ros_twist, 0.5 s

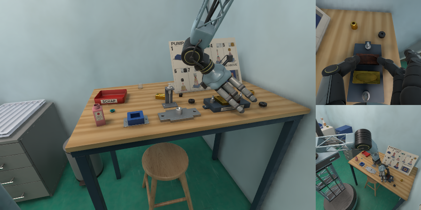R 573 582 55, 69 5 -72, 8 -100 0, 49, tips 0 -36 176, 30 105 171, 0 36 178, -30 106 172. Base. Camera 183 -10 338, 9 89 -45, 99 -12 -4

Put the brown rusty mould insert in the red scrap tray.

twist: {linear: {x: -0.004, y: -0.001, z: 0.054}, angular: {x: 0.00, y: 0.00, z: 0.02}}
gripper: {position: 0.034}
thumb: {thumb_x: 0.000, thumb_y: 0.000, thumb_z: 0.000}
index: {index_x: 0.000, index_y: -0.013, index_z: 0.006}
middle: {middle_x: 0.000, middle_y: 0.000, middle_z: 0.000}
ring: {ring_x: 0.000, ring_y: 0.000, ring_z: 0.000}
cmd_vel: {linear: {x: 0.000, y: 0.000}, angular: {z: 0.000}}
